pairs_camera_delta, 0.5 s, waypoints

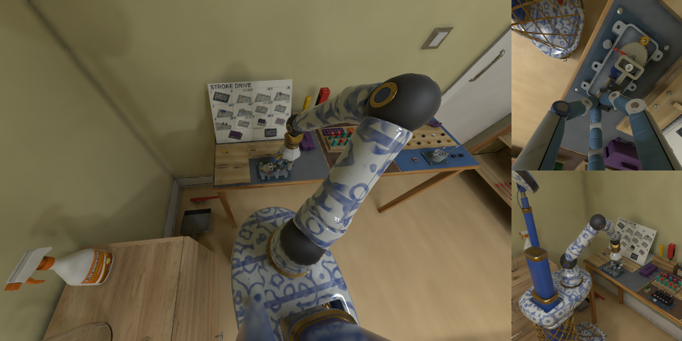R 142 -24 807, -1 54 84, -10 -84 54, 6, tips 0 -6 145, 13 6 147, -12 5 147. Base. Head -14 57. Camera 727, 0 -54 -84

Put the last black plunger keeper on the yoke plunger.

position x=+1 y=-1 z=+3 rotation rx=+2.4 ry=+0.0 rz=+0.6 grip=-6 thumb thumb_x=+0 thumb_y=+2 thumb_z=-1 index index_x=-7 index_y=-2 index_z=-3 middle middle_x=+7 middle_y=-2 middle_z=-3 | base forward=+0 left=+0 turn_left=+0.0 | head pan=-0.1 tilt=+0.0
